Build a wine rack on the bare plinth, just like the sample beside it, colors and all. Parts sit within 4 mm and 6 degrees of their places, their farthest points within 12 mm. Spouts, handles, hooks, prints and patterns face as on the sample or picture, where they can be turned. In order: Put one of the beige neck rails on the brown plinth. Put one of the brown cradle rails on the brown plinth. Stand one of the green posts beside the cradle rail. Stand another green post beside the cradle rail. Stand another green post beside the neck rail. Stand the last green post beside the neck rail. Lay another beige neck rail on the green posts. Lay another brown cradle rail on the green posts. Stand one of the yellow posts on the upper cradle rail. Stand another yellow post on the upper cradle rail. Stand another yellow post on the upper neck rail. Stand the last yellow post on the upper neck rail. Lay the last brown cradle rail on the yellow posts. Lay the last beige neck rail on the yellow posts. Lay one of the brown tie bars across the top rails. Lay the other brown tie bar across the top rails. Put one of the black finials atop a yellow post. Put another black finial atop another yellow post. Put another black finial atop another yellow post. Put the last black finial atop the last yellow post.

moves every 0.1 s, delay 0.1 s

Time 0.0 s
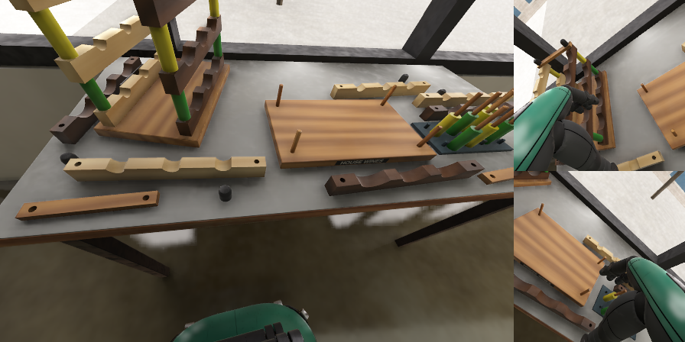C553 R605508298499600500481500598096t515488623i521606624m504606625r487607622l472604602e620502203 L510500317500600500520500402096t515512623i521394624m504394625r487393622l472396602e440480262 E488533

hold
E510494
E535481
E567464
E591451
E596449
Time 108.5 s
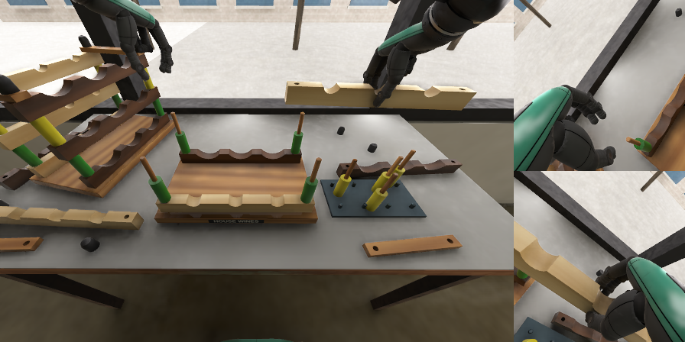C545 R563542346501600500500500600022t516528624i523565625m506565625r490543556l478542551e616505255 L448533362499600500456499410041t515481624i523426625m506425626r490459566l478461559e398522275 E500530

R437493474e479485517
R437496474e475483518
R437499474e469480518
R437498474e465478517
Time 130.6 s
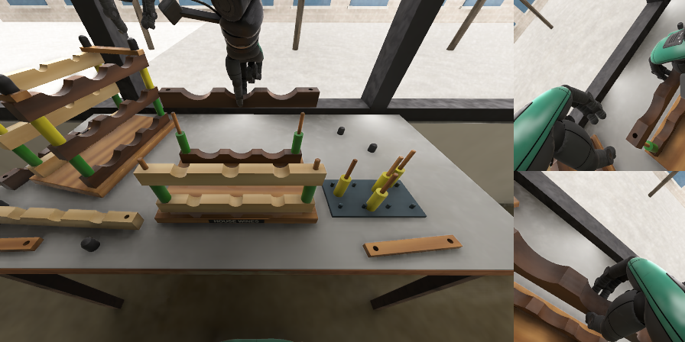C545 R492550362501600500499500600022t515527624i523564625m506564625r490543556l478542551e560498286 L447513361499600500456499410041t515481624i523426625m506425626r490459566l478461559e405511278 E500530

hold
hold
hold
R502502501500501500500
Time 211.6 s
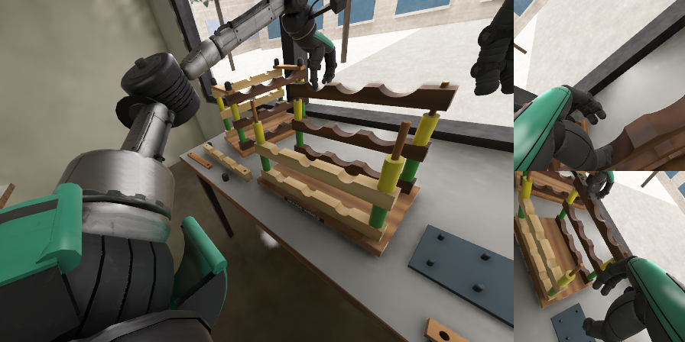C537 R552521288501600500521500598041t514519625i524575625m506574625r490540566l479539560e587489191 L545540398498600502424500434037t513478623i523426625m506426625r490460566l479461560e460514337 E550528

L498526506t509507503
L499526506
Lt509508502
Lt507507501
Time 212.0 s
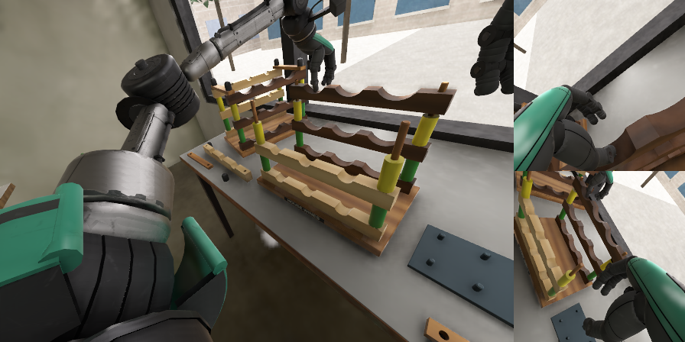C537 R552521288501600500521500598041t514519625i524575625m506574625r490540566l479539560e587489191 L545541398498600501424499434040t516481625i523426625m506426625r490460566l479461560e460515337 E550528

Lt505505501
Lt504503501
Lt503502501
Lt502502500
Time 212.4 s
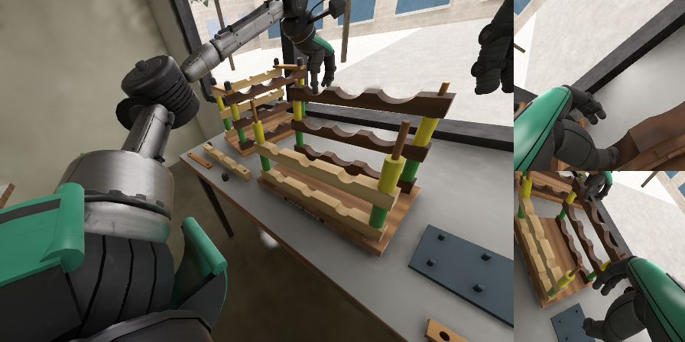C537 R552520288501600500521500598041t514519625i524575625m506574625r490540566l479539560e587489191 L544542398498600501424499434043t518483626i523426625m506426625r490460566l479461560e459515337 E550528

L499518505t502501500
L499520506t501501500
L498522507501500500500t500500501
L498524508
L498525508t499500500
Lt498500500
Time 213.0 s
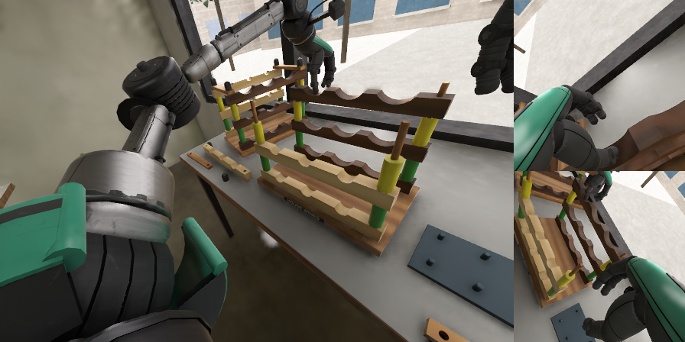C537 R552520288501600500521500598041t514519625i524575625m506574625r490540566l479539560e587489192 L545542399498600501424499435042t519482625i523426625m506426625r490460566l479461560e460516338 E550528

Lt497499500
hold
Lt496499500
hold
Lt495499500
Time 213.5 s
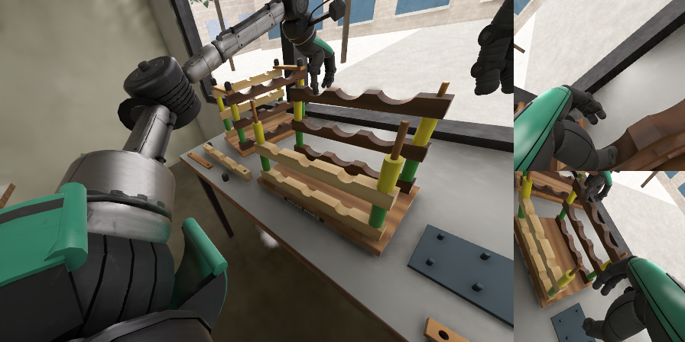C537 R552520288501600500521500598041t514519625i524575625m506574625r490540566l479539560e587489192 L545543399498600501424499435041t517482624i523426625m506426625r490460566l479461560e460516338 E550528

L497524508t495499501
L496525509t495498501
L496527509t494498501
L496528510t494499501
L496529510
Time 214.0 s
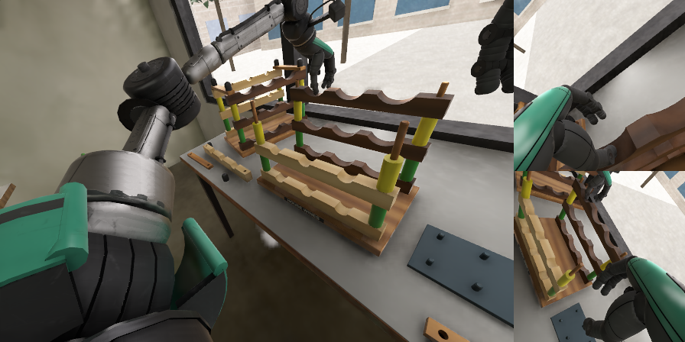C537 R552520288501600500521500598041t514519625i524575625m506574625r490540566l479539560e587489192 L545543399498600501424499435040t517480624i523426625m506426625r490460566l479461560e460516338 E550528

Lt494500501
Lt493500501
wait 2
L496530510t492501501
hold
L495530510
hold
Lt492502501
